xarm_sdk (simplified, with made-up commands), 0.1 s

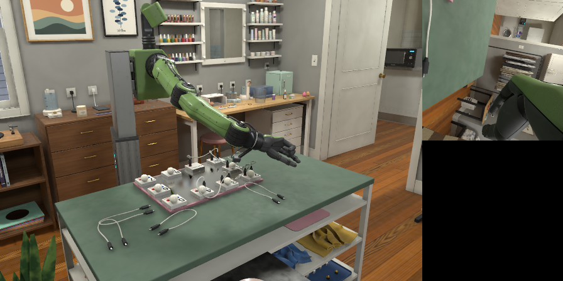R 360 -819 1002, 53 -72 -45, 81 59 0, 12, tips 15 28 125, 15 66 125, 6 43 74, -10 40 66. Base. Camera -290 -1722 1415, 34 89 -29, 93 -36 -2
arm.set_servo_cartesian([360.0, -819.1, 1002.2, -179.6, 63.5, 126.5])
arm.set_gripper_position(107)
arm.move_thumb(15.3, 27.7, 124.8)
arm.move_index(15.4, 66.2, 125.0)
arm.move_middle(6.2, 43.5, 74.2)
arm.move_ring(-10.1, 40.1, 66.1)
base.move(0.0, 0.0, 0.0)

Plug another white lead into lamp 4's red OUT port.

arm.set_servo_cartesian([339.3, -804.8, 963.7, -181.5, 56.5, 123.5])
arm.set_gripper_position(106)
arm.move_thumb(15.4, 27.8, 124.8)
arm.move_index(15.3, 65.8, 124.9)
arm.move_middle(5.8, 42.9, 73.8)
arm.move_ring(-10.1, 40.1, 66.2)
